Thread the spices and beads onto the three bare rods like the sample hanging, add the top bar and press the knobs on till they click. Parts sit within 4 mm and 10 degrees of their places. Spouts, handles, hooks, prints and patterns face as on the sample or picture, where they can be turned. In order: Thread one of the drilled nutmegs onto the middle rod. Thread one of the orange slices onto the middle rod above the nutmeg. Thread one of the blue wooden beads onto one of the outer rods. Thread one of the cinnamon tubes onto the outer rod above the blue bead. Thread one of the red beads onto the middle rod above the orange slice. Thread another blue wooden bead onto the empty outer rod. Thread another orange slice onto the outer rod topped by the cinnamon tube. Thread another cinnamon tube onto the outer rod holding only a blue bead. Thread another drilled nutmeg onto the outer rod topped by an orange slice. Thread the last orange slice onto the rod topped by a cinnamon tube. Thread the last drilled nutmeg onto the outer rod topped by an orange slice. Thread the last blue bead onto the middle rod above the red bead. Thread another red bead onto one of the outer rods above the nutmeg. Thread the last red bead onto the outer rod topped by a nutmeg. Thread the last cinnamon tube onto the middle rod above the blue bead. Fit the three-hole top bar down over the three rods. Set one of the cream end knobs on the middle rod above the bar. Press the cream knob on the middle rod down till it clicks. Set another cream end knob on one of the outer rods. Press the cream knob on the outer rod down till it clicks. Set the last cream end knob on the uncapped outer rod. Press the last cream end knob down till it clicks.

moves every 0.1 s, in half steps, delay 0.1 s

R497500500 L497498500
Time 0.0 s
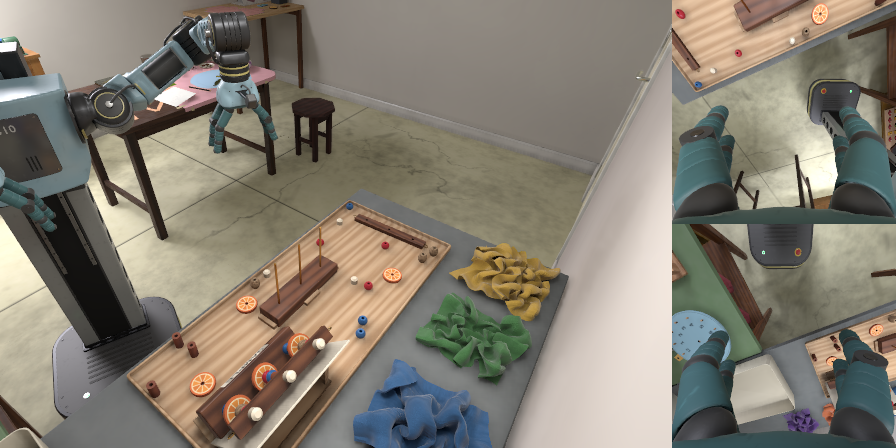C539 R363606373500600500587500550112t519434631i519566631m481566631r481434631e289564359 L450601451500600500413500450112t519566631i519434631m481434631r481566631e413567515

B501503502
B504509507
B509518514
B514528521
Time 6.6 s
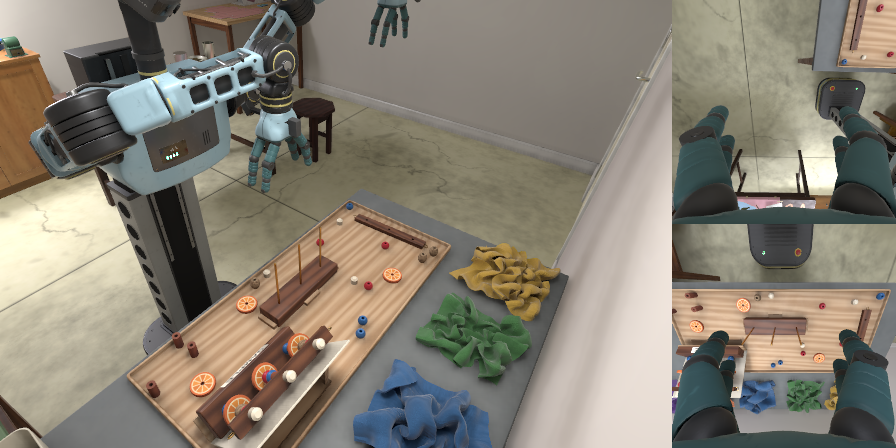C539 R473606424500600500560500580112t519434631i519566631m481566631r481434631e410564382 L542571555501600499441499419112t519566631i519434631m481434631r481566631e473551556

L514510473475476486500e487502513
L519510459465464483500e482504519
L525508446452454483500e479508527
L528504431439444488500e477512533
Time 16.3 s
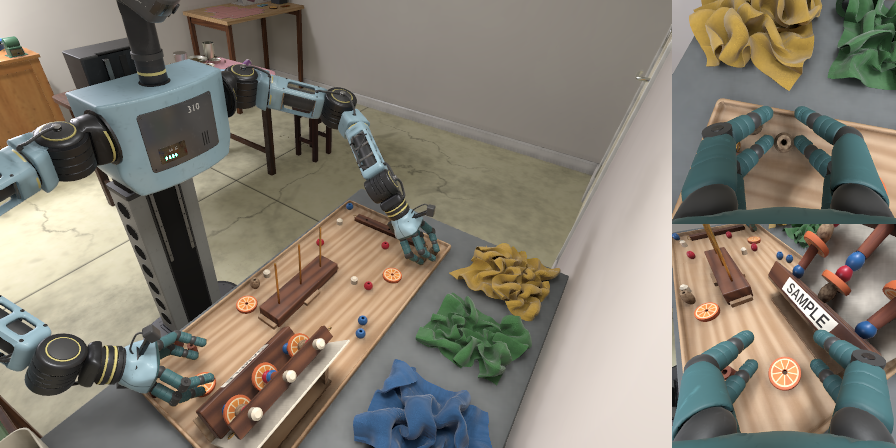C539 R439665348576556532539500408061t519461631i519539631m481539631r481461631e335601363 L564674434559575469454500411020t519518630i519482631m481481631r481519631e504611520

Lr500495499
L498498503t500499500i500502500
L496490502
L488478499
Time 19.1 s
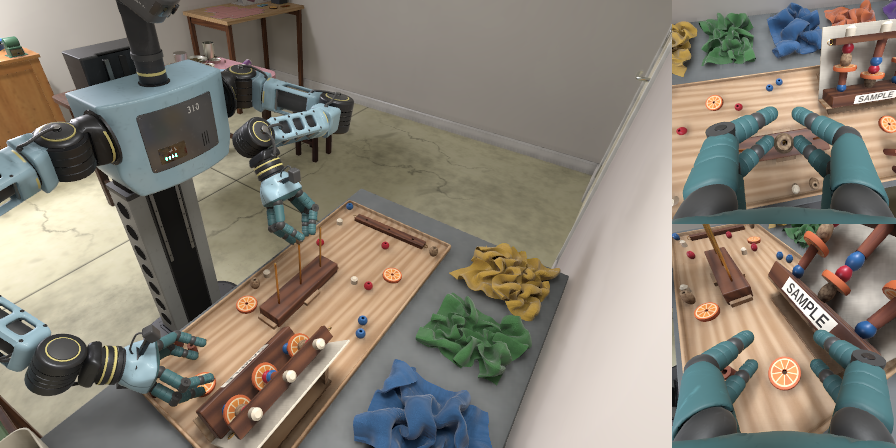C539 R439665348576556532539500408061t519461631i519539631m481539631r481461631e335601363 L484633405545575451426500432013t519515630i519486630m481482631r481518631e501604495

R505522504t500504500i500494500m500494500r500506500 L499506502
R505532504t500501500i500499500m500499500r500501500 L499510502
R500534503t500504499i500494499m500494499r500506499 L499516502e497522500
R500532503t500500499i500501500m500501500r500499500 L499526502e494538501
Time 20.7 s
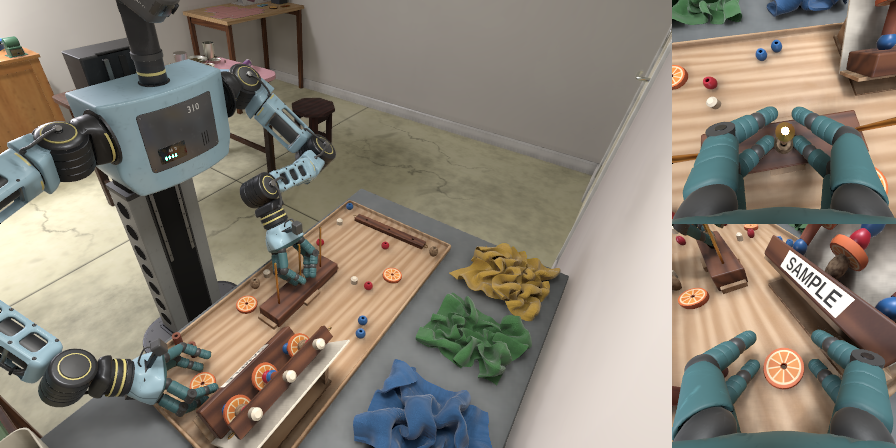C539 R439675348576556532539500408056t519464631i519536631m481536631r481464631e339604361 L484666405545575451426500432013t519515630i519486630m481482630r481518631e488640502

hold
hold
hold
R500500503500502500500t500505500i500495500m500495500r500505500
R499500504500504500500 Lt500502500i500497500m500502499r500499499
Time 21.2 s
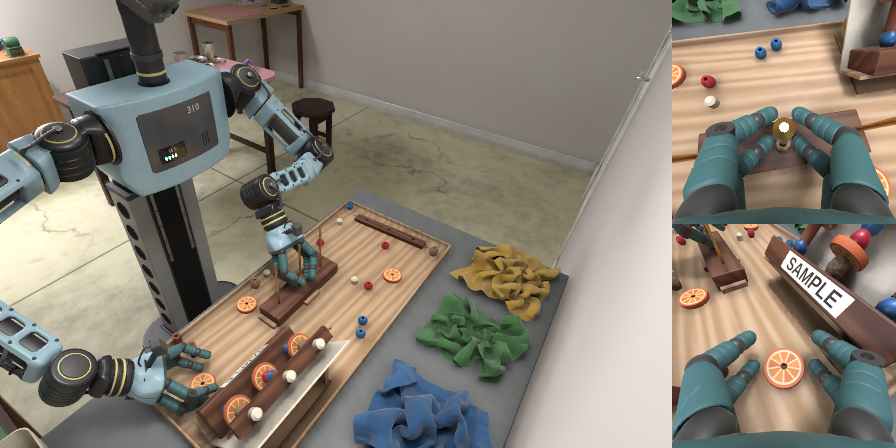C539 R439675348576556532539500408055t519464631i519536631m481536631r481464631e339604361 L484667405545575451426500432013t519515630i519486630m481482631r481518631e487641502

Ri500495500m500495500r500505500 L499496502t500506501i500493501m500497500r500504500
Rt500505500i500495500m500495500r500505500 L499492502t500509501i500490501m500494500r500507500
Rt500505501i500495500m500495500r500505500 L500482503t500508501i500491501m500494500r500507500
Ri500495500m500495500r500505500 L503470500m500495501
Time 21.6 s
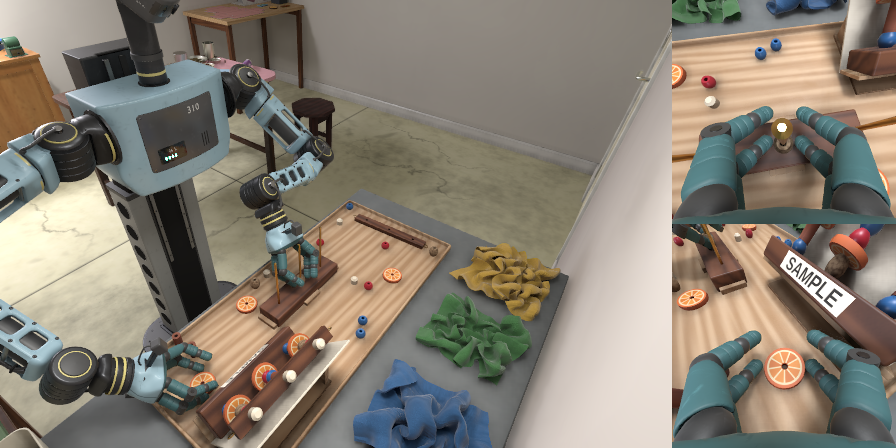C539 R439675348577556531537500407043t519471631i519530631m481531631r481468631e339604361 L484666405545575451426500432029t519523631i519478631m481477631r481523631e487641501

Rt500504500i500495500m500495500r500505500 L512446491r500502500
Rt500505500i500495500m500499500r500501500 L523426480500502500500m500499500
Rt500506500i500495500 L542416462498508499500e519456466
Rt500505500i500495500 L559420447498514499500e521450466
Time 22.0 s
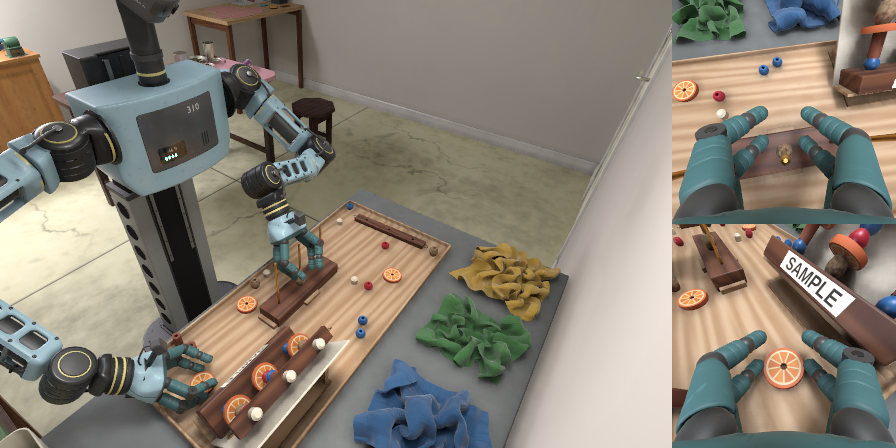C539 R439675348577556531537500407030t519477631i519524631m481530631r481469631e339604361 L489652400544575450424500434034t519525631i519475631m481475631r481525631e489636497

Rt500505500i500495500 L573436435497522498500e521452473
R500500503500498500500t500505500i500495500 L577456431495532496500e518460481
Rt500505500i500495500 L573478435494538498500e515470491
Rt500505500i500495500 L567494440492542497500e511478496
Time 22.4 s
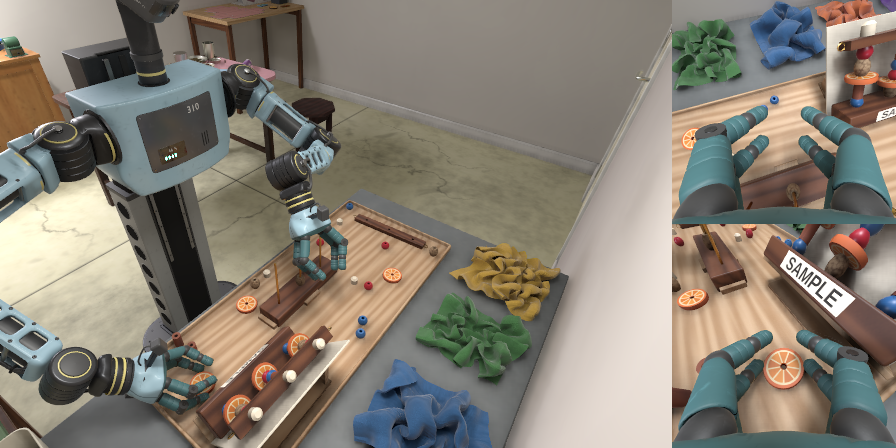C539 R439675348577556532538500408021t519482631i519519631m481530631r481468631e339604361 L501645389535574442415500448034t519525631i519475631m481475631r481525631e493628493

Rt500505500i500495500 L559510450492544497500
Rt500505500i500495500 L553524455492544497500
Rt500505500i500495500 L548538461491544498500
Rt500505500i500495500 L544552463491542498500
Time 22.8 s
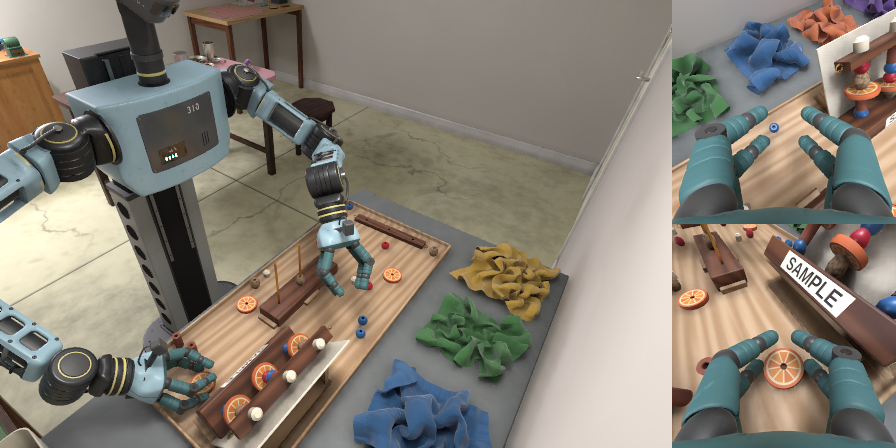C539 R439675348577556532538500408009t519488631i519514631m481530631r481468631e339604361 L511649379519571432404500473034t519525631i519475631m481475631r481525631e493626491

Rt500505500i500495500 L538566471493538499500
Rt500505500i500495500 L529576479494530498500
R500500503500498500500t500505500i500495500 L517568491496518499500
Ri500495500 L508554496498510499500
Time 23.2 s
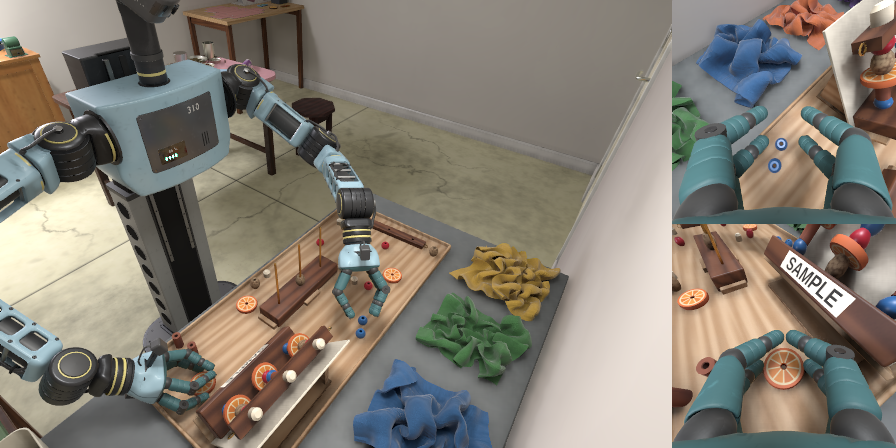C539 R439675348577556532538500408000t519494631i519509631m481530631r481468631e339604361 L516661374505569427400500493034t519525631i519475631m481475631r481525631e490627488

Rt500502499i500497499m500496500r500504500 L502534501498504499500
R500498503t500503498i500495497m500494499r500506499 L500522503
R500488503i500496497
R502474504t500504499i500495498m500493499r500507499 L500504503
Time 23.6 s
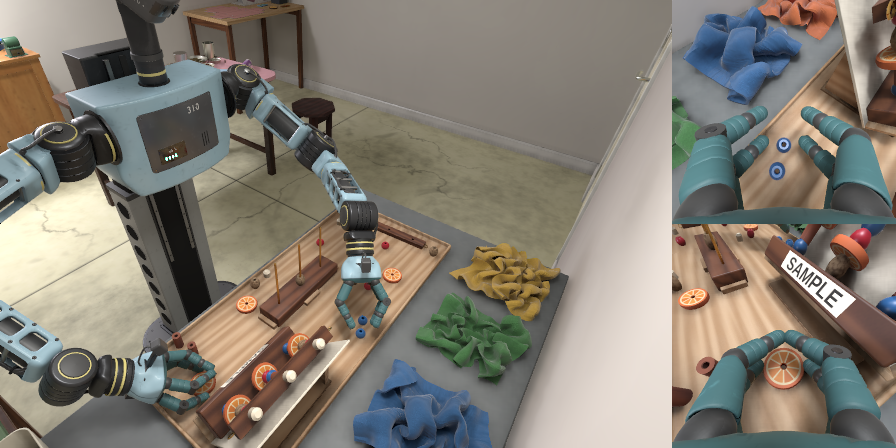C539 R439675348576556532539500408000t519495631i519508631m481530631r481469631e339604361 L517666374504568427400500495034t519525631i519475631m481475631r481525631e489629487

R505446509500502500500t500504499r500507499
R509424517500506500500
R519406530500512500500
R531398545500516500500
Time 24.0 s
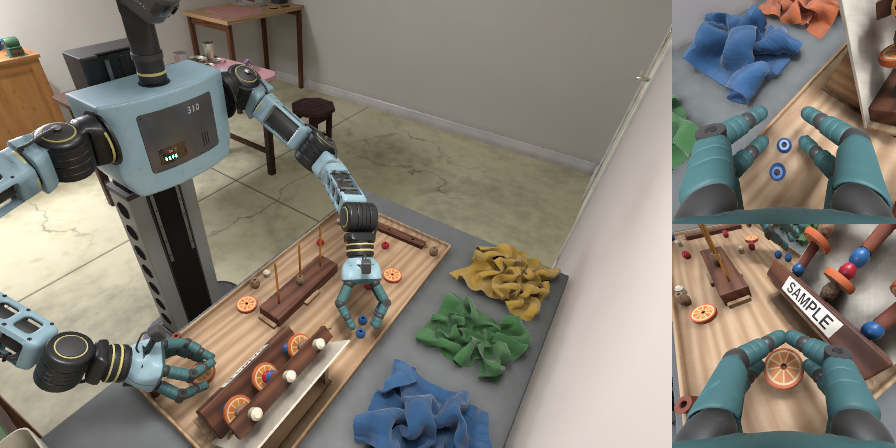C539 R441663350577556529535500406000t519496631i519508631m481529631r481470631e334601363 L516666374504568427400500495034t519525631i519475631m481475631r481525631e489629487

R541400558500522500500
R547408567500526500500t500502499
R552416576500530500500
R556424581501532498500
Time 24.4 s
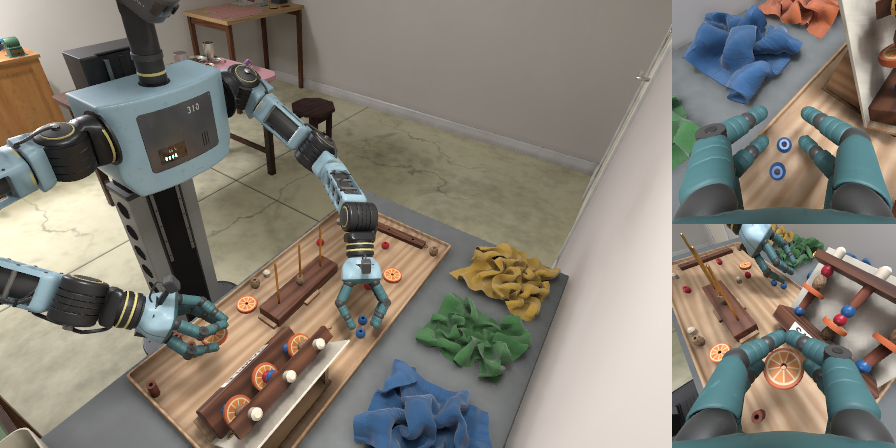C539 R449646361580557517520500402000t519495631i519508631m481529631r481470631e331598365 L517666374504568427400500495034t519525631i519475631m481475631r481525631e489629487

R561430585501534498500t500503498
R562438586501536498500e563490468 Le498500496
R565444586500538497500i500496498e589486458
R565450586500540497500t500502499e616482458
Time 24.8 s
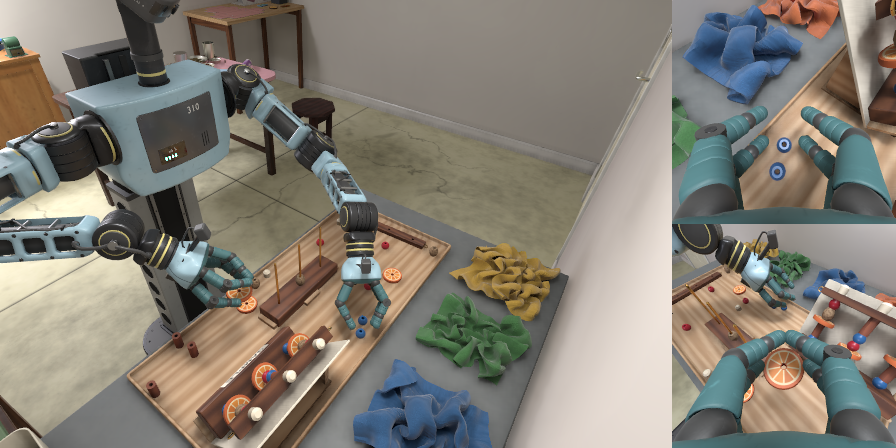C539 R460635377582558499499500400000t519495631i519508631m481529631r481470631e341597360 L517666374504568427400500495034t519525631i519475631m481475631r481525631e489629487

R566458587500540497500
R567464590500540497500
R567474593500540497500e689510495
R566484592500540497500e693534519 Le498500496
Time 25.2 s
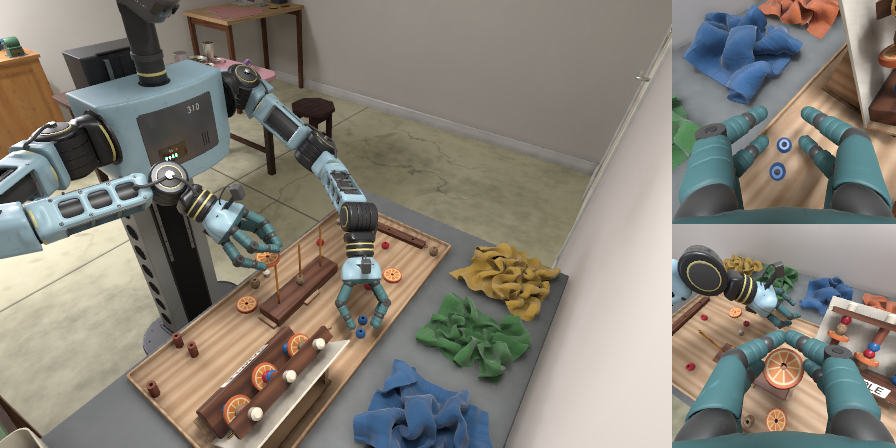C539 R473628392579557478474499403000t519495631i519508631m481529631r481470631e370595355 L517666374504568427400500495034t519525631i519475631m481475631r481525631e489629487

R559502584500536497500e673558538
R549516574501530498500e640574551
R531528552500520500500e592576548
R517530531500512500500e547560531
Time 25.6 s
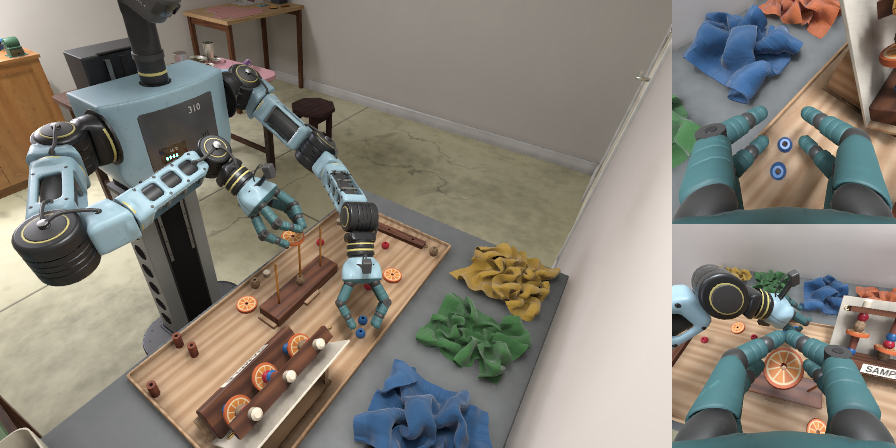C539 R482630405574557464456500410000t519495631i519508631m481529631r481470631e397607364 L517666374504568427400500495034t519525631i519475631m481475631r481525631e489629487

R505524514e516542518
R499516504e503530510
Rt500502499
Ri500497498
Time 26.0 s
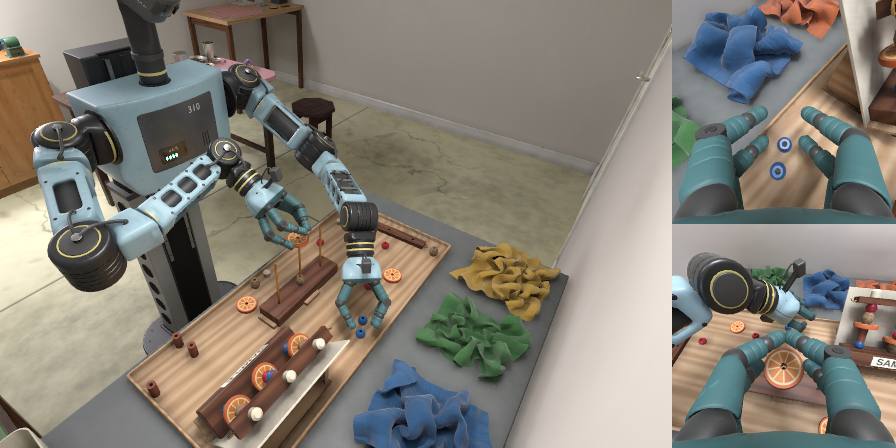C539 R483633407573556462454500411000t519495631i519508631m481529631r481470631e399613366 L517666374504568427400500495034t519525631i519475631m481475631r481525631e489629487

hold
R499500502
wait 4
R497500500
hold
hold
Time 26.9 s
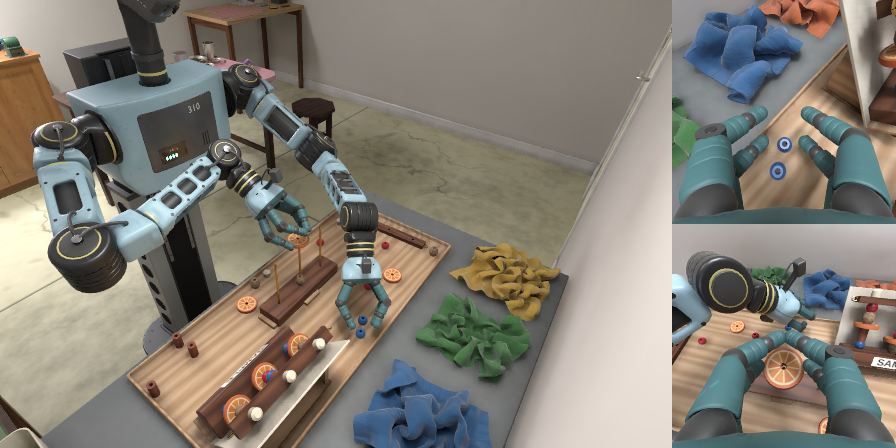C539 R483634407573556462454500411000t519495631i519508630m481529631r481470631e399613366 L517666374504568427400500495034t519525631i519475631m481475631r481525631e489629487

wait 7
R499502502t500500499i500498499m500494499r500506499 L497510500t500498500i500502500m500502500r500498500
R499506502t500490501i500508501m500496500r500504500e499516504 L496520499t500495498i500508498m500507498r500492498
R499510502t500478501i500519501m500499500r500501500e498526506 L496532499t500498500i500503500m500502500r500497500e493502492
R499516502t500475501i500523501m500501500e495532509 L497534500t500494499i500509498m500508498r500492498
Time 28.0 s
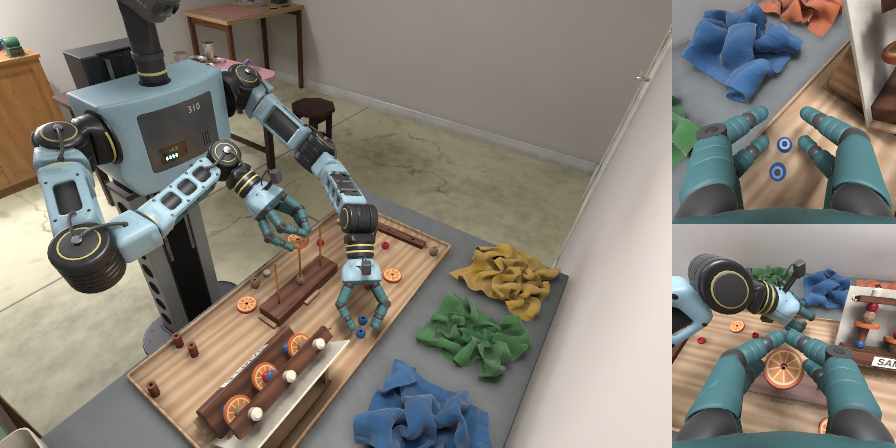C539 R483635407573557462454500411004t519490631i519510631m481530631r481469631e399616366 L516669374504568427400500495028t519522630i519479630m481478630r481522630e488630486

R499526502t500482500e490540510 L499532502t500501501i500497501m500498501r500503501
R498536503t500492499e486546512 L498526503i500497501r500503501
R498546503i500504499m500499499e482552514 L498518503t500503501
R497552500i500501500e479554517
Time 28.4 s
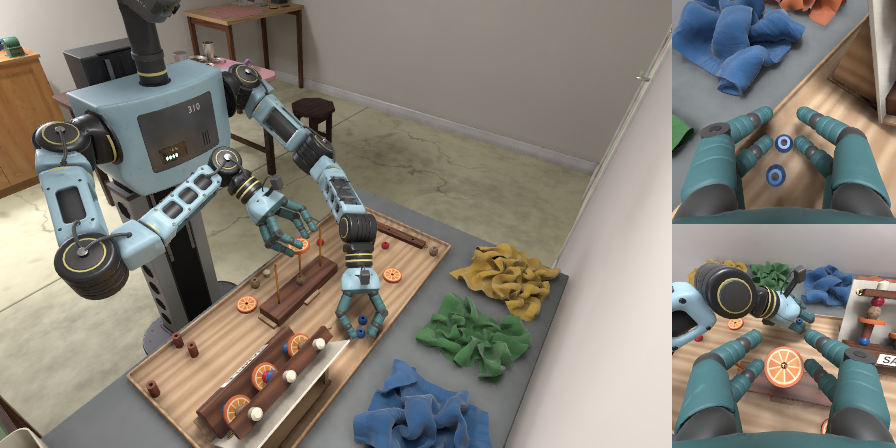C539 R483640407573556462454500411045t519469631i519531631m481531631r481470631e397623369 L516675374504568427400500495027t519522631i519479631m481478630r481522631e487631486

R497554500m500499500e476556517 L499504502
R497556500t500501500i500499500e475554519
R499556502e476552522
R500554500e474548523 Lr500502501
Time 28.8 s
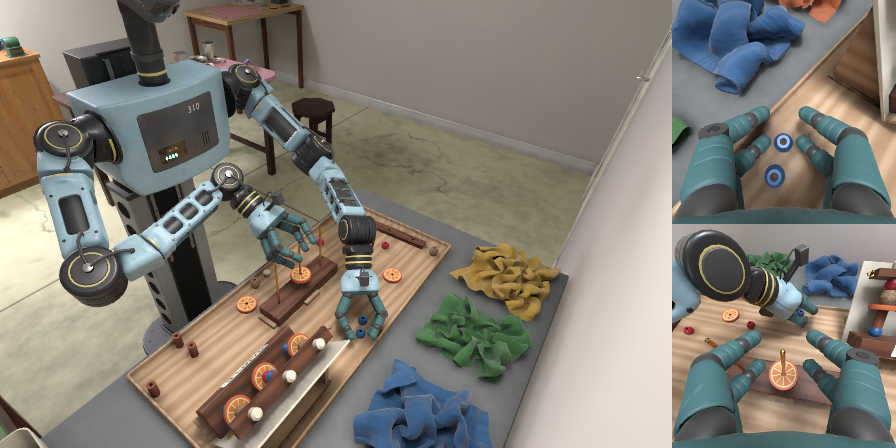C539 R483650407573556462454500411045t519469631i519531631m481530631r481470631e392633372 L516675374504568427400500495029t519523631i519477631m481477631r481522631e487631485

R500550500e474546523
R499540502e476542524 Lm500499501
R499530502e481532521 Lr500503501
R499518502e486522515
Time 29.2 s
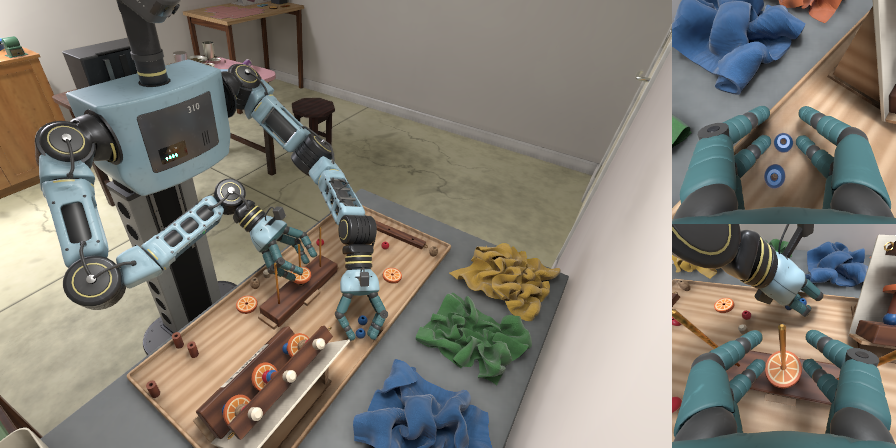C539 R483659407573557462454500411044t519470631i519530631m481530631r481470631e388641376 L516675374504568427400500495029t519523631i519477631m481477631r481522631e487631485

Re493512509
hold
Lr500503501
hold
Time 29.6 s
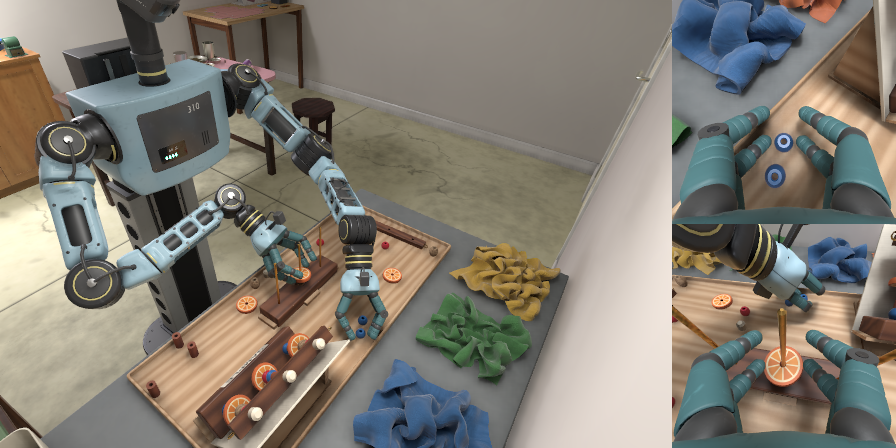C539 R483660407573556462454500411044t519470631i519530631m481530631r481470631e387643377 L516675374504568427400500495029t519523631i519477631m481478631r481522631e487631485

Lm500498501
Rr500500499 Lr500504501
hold
Lm500497500
hold
Rt500493500i500506500m500507499r500493500 Lt500495500i500505500m500505500r500497500
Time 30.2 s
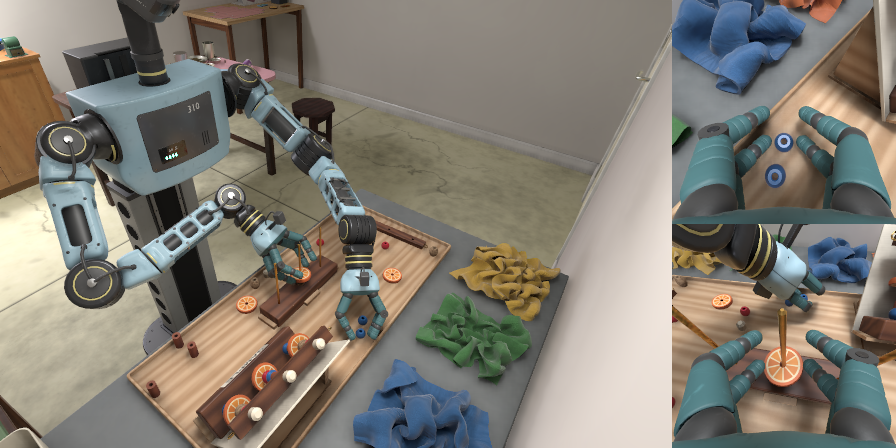C539 R483660407573556462454500411044t519470631i519530631m481530631r481470630e387643377 L516675374504568427400500495029t519523631i519477631m481478631r481522631e487631485

Rm500509499r500491500 L499502502m500505500r500496500
Rm500507500r500493501e495512509 Lt500495500i500505500m500505500r500495500
R500496500t500498500m500503500r500497500 Lt500497500i500503500m500505500
R499492502e493518515 Lt500497499i500504499m500506499r500495499
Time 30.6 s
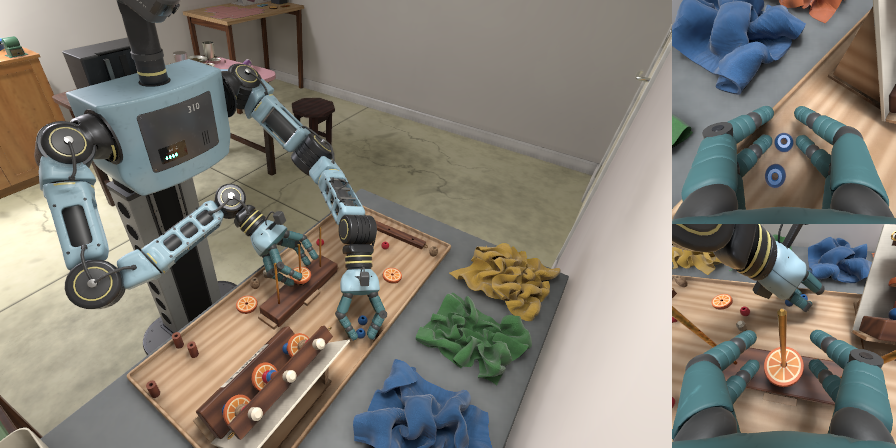C539 R483660407573556462454500411056t519463631i519536631m481537631r481463631e386644378 L516675374504568427400500495018t519517631i519483631m481480632r481521631e487631485

R499480502m500499500r500501500e496518518 L499502502t500496499i500505498m500507498r500493498
R498462499e501516518 Li500505498
R498432499e518500509 Lt500501500i500499500m500503499r500498500
R494408498e530486498 L496498502t500502501m500503500r500499501
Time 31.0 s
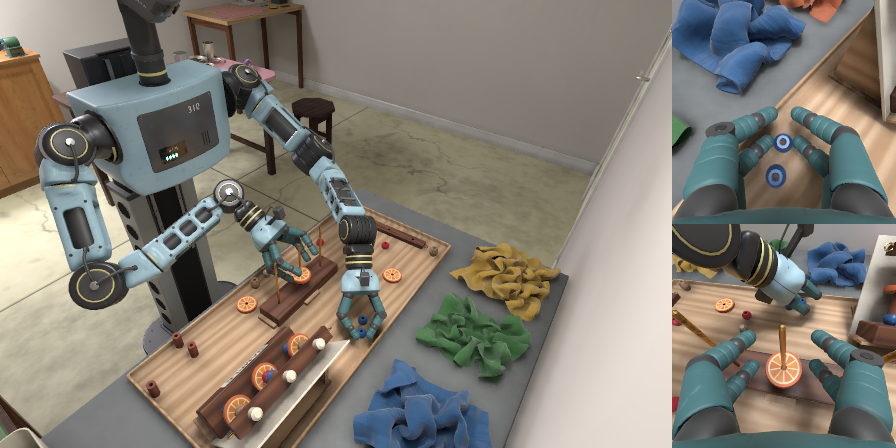C539 R483654407573557462454500411056t519463631i519536631m481537631r481463631e387646381 L517675374504568427400501495012t519514630i519487630m481481631r481517630e487631486

R483394489500496503500e528472484 L495488506
R470396477502490507500e511466470 L493474512499498502500i500498501m500504500r500498501
R449414458504482511500e476466456 L486454527500494500500m500504499
R431444442506476515500e435468447 L476438544500492500500m500504499
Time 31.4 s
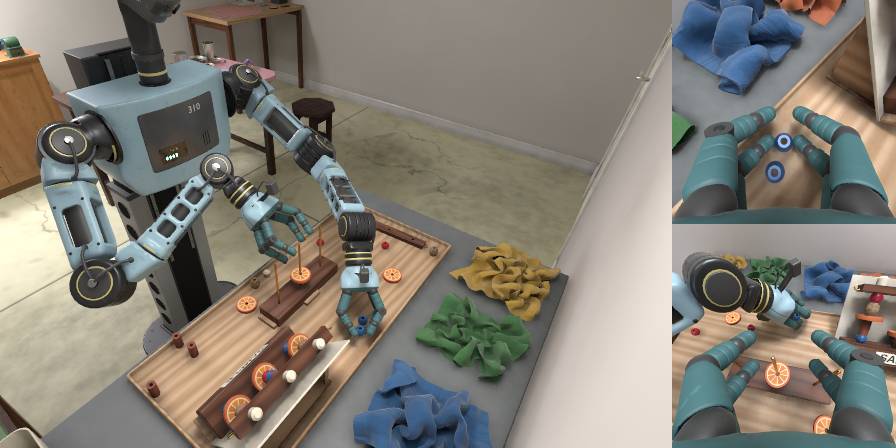C539 R478636403573560467459500409056t519463631i519536631m481537631r481463631e389641376 L516671376505568427400500493017t519516631i519483631m481482632r481518632e489631489

R414478428506474518500e392470444 L466424563500490500500m500504499r500497499
R406504422506474518500 L461418576500488500500m500504499r500496498
R402528421505476516500 L459416585500488500500m500504499
R402542421503478515500 L458418586500490503500
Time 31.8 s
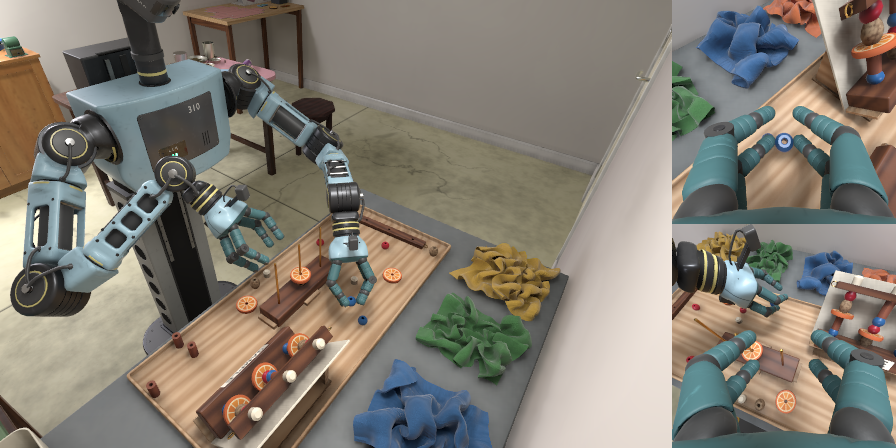C539 R462635389571568482475500403056t519463631i519536631m481537631r481463631e365635367 L509657388511568427401501486017t519516631i519483631m481482632r481518632e494632504

R404554425502482514500 L457420588500490503500m500505499r500495498
R408558429501486511500e339378499 L459424585502492501500
R421558439501492508500e368324496 L461434579502494501500
R434556451501492506500e422276495 L466444573502496501500m500505498
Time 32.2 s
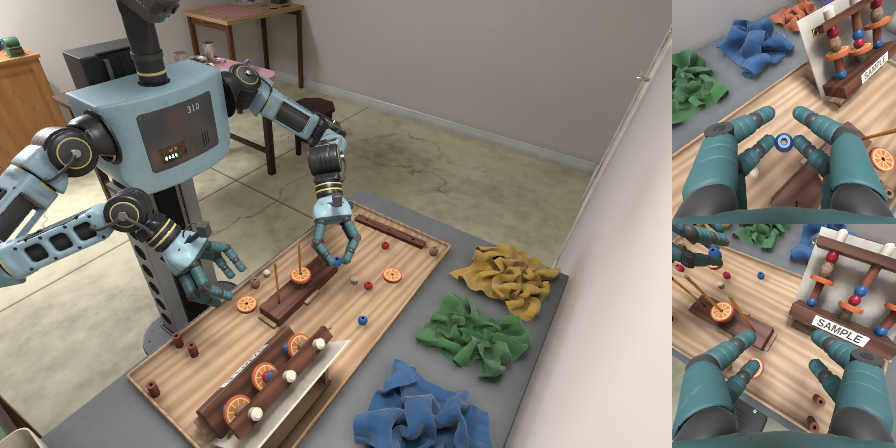C539 R445645375567573490485501401057t519463631i519536631m481537631r481463631e334614366 L502643404515568428402500480017t519516631i519483631m481482632r481518631e497630516

R440556456499494504500 L469450569500496500500r500495498
R437560451 L469454569m500506498r500494498
R440560453 L470462565
R455552467 L474478553502500501500
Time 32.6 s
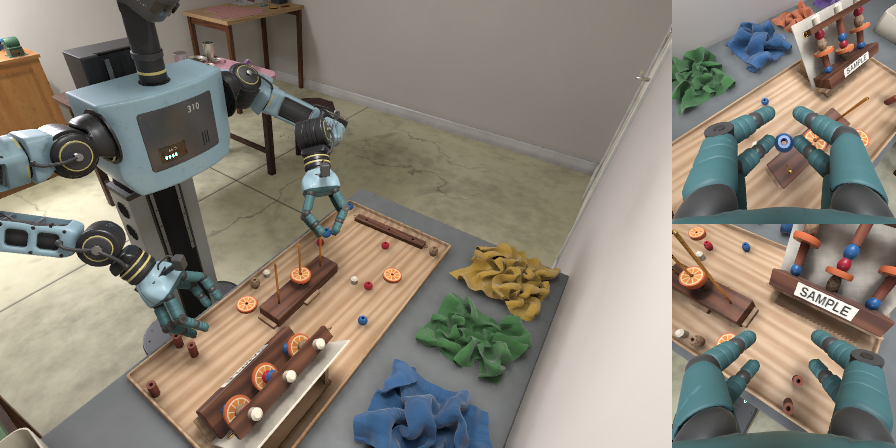C539 R435657367566574492487500401057t519463631i519536631m481537631r481463631e330582368 L496635416516568428402500478017t519516631i519483631m481483631r481518631e498627525

R470538479 L482492536m500506498
R486524492500498503500 L490500520
R494512498 L495504509r500493498
hold
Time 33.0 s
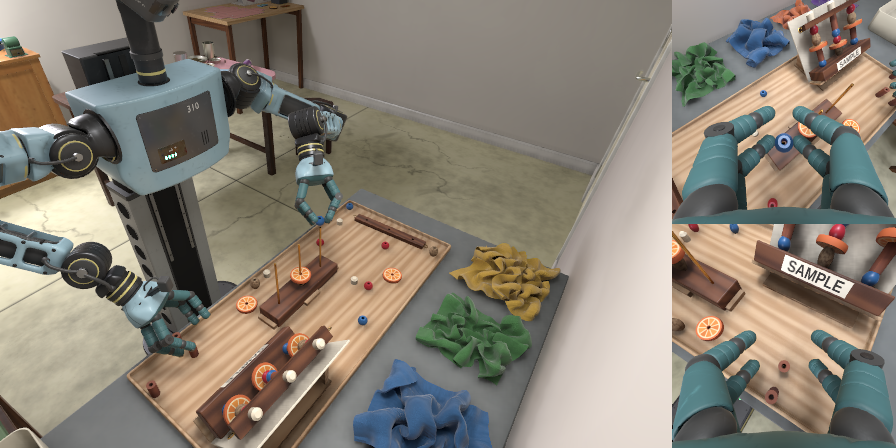C539 R431662364566575492488500401057t519463631i519536631m481537631r481463631e330581368 L494634420516568429402500478017t519516631i519483631m481483631r481518631e498627529

hold
Lm500507498
Lr500492498
hold
R500504503t500511500i500489500m500489500r500511500 L502500501
R500514503t500512500i500488500m500488500r500512500 L503500500
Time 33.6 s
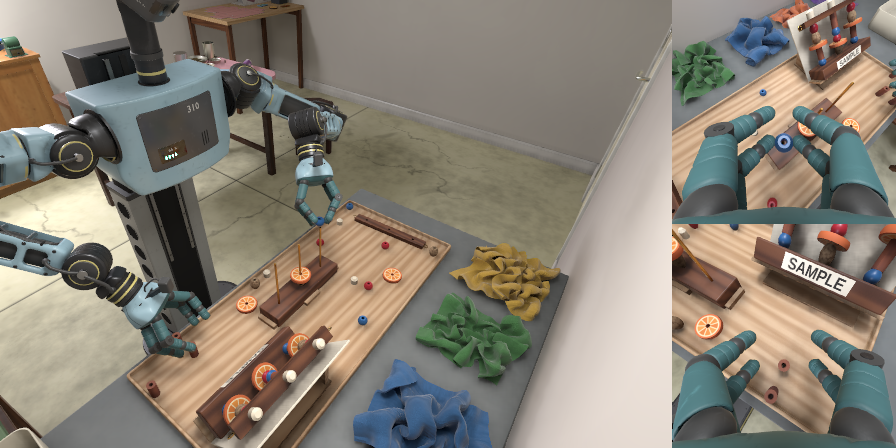C539 R431663364566575492488500401054t519465631i519535631m481535631r481465631e330582368 L494634420516568429402500478017t519516631i519483631m481483631r481517631e498627529

R500526503t500512500i500488500m500488500r500512500 L503502500m500507497r500492498
R500534503t500501500i500496500m500495500r500505500 L501504498
R499536502t500504499i500494499m500495499r500506499 L500506500m500508497
R499530502t500504500i500496500m500497500r500503500 L499510502
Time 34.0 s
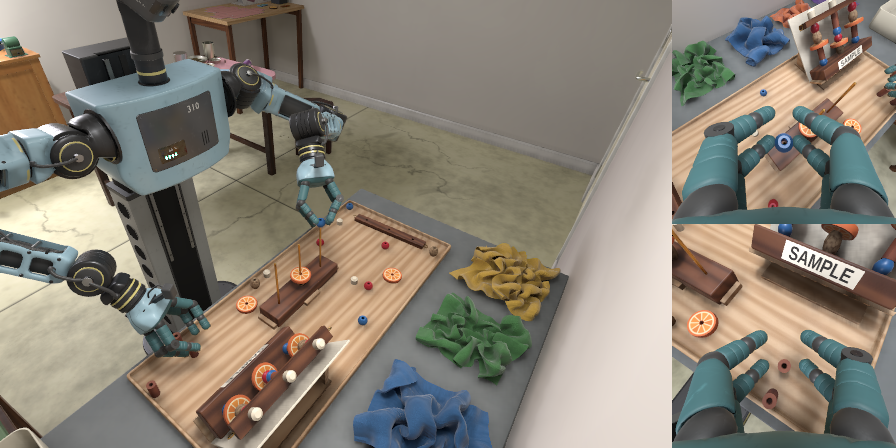C539 R432669364566575492488500401032t519475631i519524631m481524631r481476631e329588367 L494635420516568429402500479017t519516631i519483631m481483631r481517632e498627529

R499522502i500495500m500495500r500505500 L498520503r500491497
R499514504t500499500i500499500m500500501r500501500 L500530503
R499508504t500502499i500494499m500495499r500506499 L500544503e493510515
Rt500501500i500499500m500498500r500501500 L500560503m500508498e491514518
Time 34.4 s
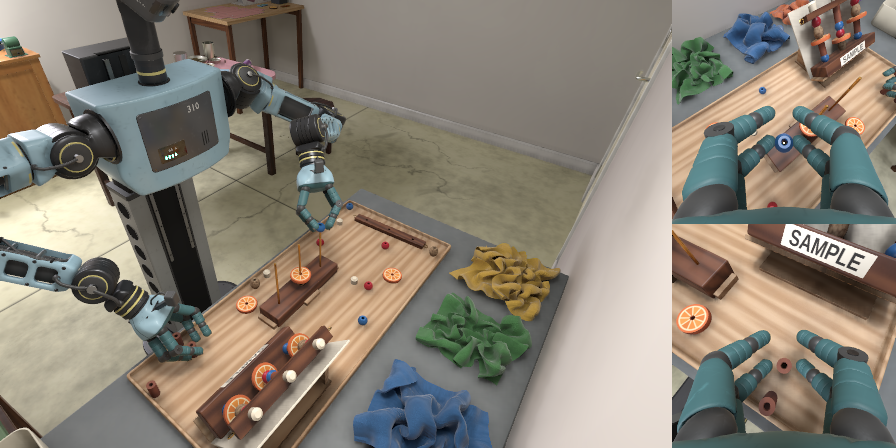C539 R432672364566575492488500401027t519478631i519521631m481522631r481479631e329592366 L494640420516568429402500479017t519516631i519483631m481483631r481517632e497629530

R499500502t500504500i500495499m500495499r500504499 L500572503e485520519
Rt500503500r500503499 L499578504e482524516
Rt500500501i500501500m500501500r500499500 L498580503m500508498r500491497e481524515
Rr500498501 L498580503m500499500r500501500e482522514
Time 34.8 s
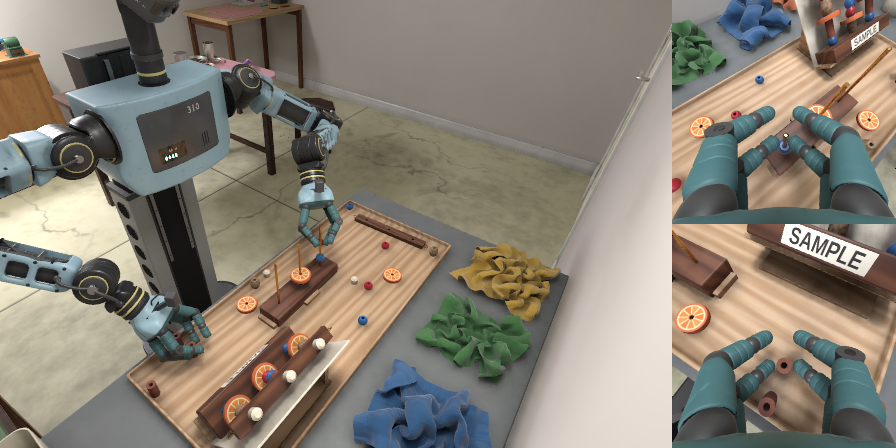C539 R432672364565575492488500401020t519481631i519517630m481518630r481482630e329592366 L494654420516568429402500479017t519516631i519483631m481489629r481510629e494633534

Ri500503501m500502501 L499570502m500495501r500504501
L500558503m500494502r500506502
L500540503
L498524503
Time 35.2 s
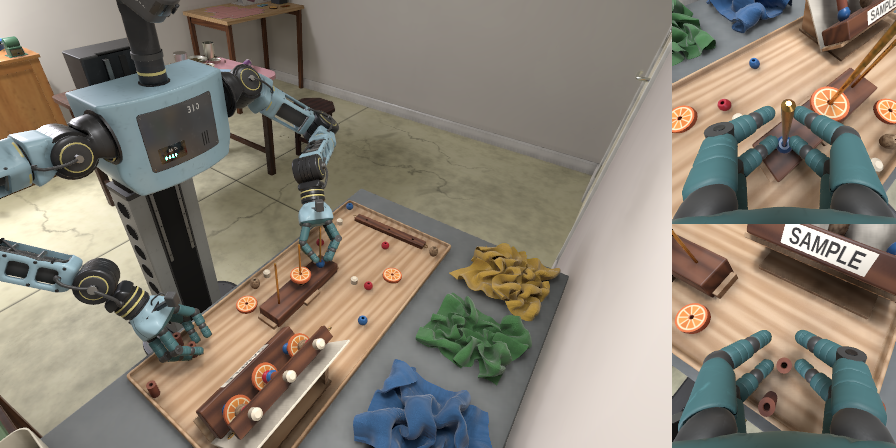C539 R432672364565575492488500401024t519480632i519520631m481520631r481480631e330592366 L494666420516568429402500478017t519516631i519483631m481483631r481517631e491636535

L499514502m500499500r500501500
hold
hold
hold
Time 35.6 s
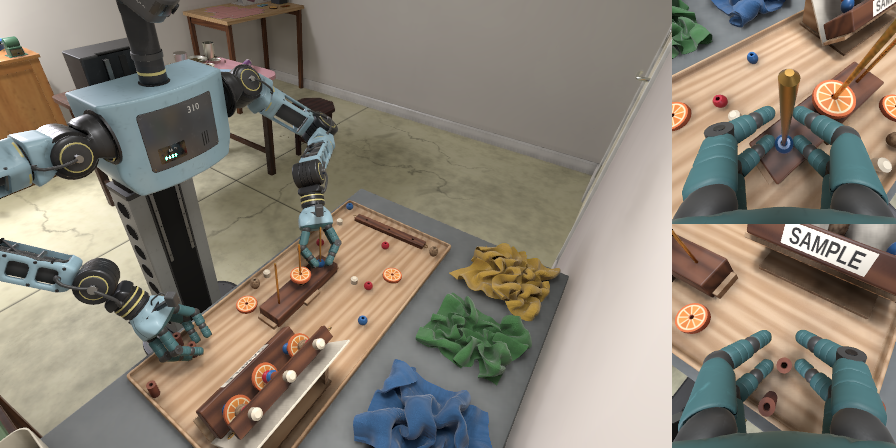C539 R432672364566575492488500401024t519480632i519520631m481520631r481480631e330592366 L494667420516568429402500479017t519516631i519483631m481482631r481518631e491637535

R499500502498502499500t500506500i500495500m500494500r500505500 Lt500509499i500492500m500493499r500507499
Lm500491499r500509499
Rt500506500i500495500r500505500 L500496503t500507500m500491499r500509499
R500498503t500503499i500497499m500497499r500503499 L499492502m500493500r500507500
Rt500504498i500495498m500495498r500505498 L499482502m500498500r500502500
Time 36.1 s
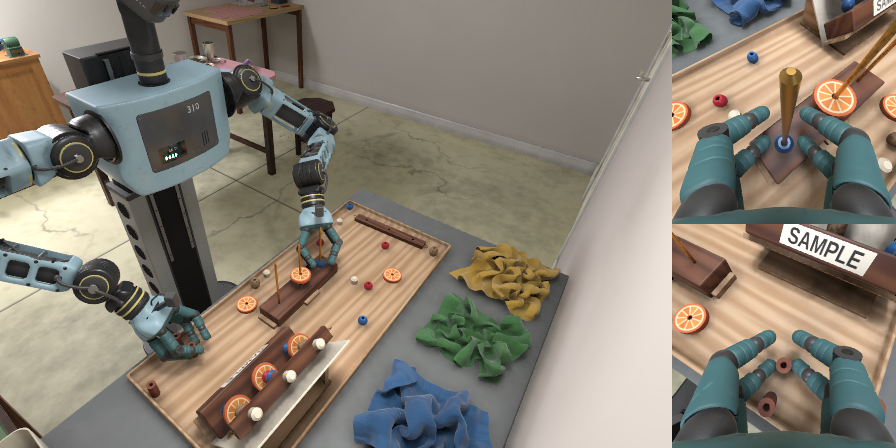C539 R432672364566575491487500401013t519486632i519515631m481515631r481484631e329592366 L494667420516568429402500478033t519525631i519476631m481473630r481527630e491636535

Rt500501500i500499500m500498500r500503500 L499470502m500501501r500499501
R499498502m500498500r500503500 L499446502
R499496502 L499424504
R499486502t500499500m500497499r500504500 L499410512500498500500m500501500r500499500
